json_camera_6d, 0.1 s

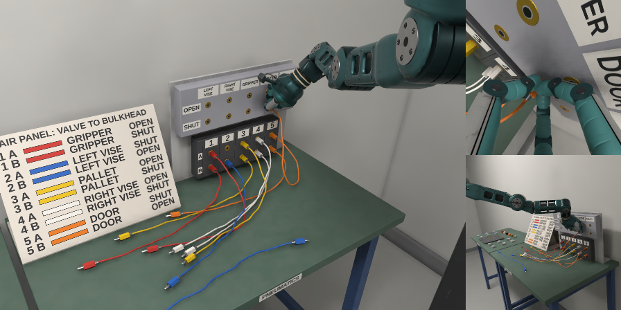R 116 -163 1321, -40 25 88, 59 -67 45, 1, tips 0 -11 152, -2 -1 146, -12 7 151. Base. Camera 739, 5 -86 -50
{"arm": {"position": [0.116, -0.163, 1.321], "rotation": [-0.700, -0.704, -0.118, 0.592, -0.666, 0.454], "gripper": 0.001, "thumb": [0.000, -0.011, 0.152], "index": [-0.002, -0.001, 0.146], "middle": [-0.012, 0.007, 0.151]}, "base": [0.000, 0.000, 0.000]}

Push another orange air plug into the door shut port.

{"arm": {"position": [0.111, -0.164, 1.327], "rotation": [-0.700, -0.703, -0.123, 0.593, -0.669, 0.448], "gripper": 0.014, "thumb": [0.000, 0.009, 0.139], "index": [-0.014, -0.008, 0.134], "middle": [0.011, -0.007, 0.133]}, "base": [0.000, 0.000, 0.000]}
